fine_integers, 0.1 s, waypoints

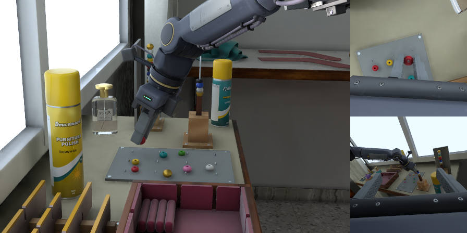R 278 -301 310, 84 54 -7, 50 -82 -28, 110. L 651 -33 50, 38 -15 -91, -36 -93 0, 19. Camera 561 888 374, 2 -96 -29, -100 -3 2
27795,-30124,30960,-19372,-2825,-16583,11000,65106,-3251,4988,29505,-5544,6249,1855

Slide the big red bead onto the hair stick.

27781,-30130,30961,-19371,-2835,-16595,11000,63473,-4226,9733,29515,-5636,6248,0
